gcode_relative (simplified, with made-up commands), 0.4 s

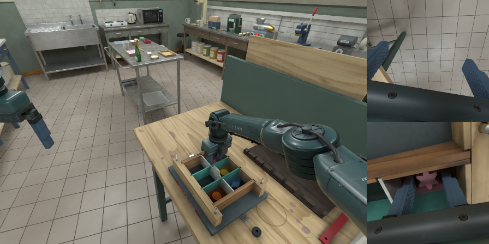R 609 -126 39, -1 0 -100, 51 -86 0, 40. L 421 371 316, 1 0 -100, 0 100 0, 110. Base. Head 0 36. Camera 117 0 594, 81 0 -59, 0 -100 0

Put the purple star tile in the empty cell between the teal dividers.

T1 G91 G1 X-0.2 Y-0.8 Z10.1 A0.0 B0.0 C0.0 S39.5
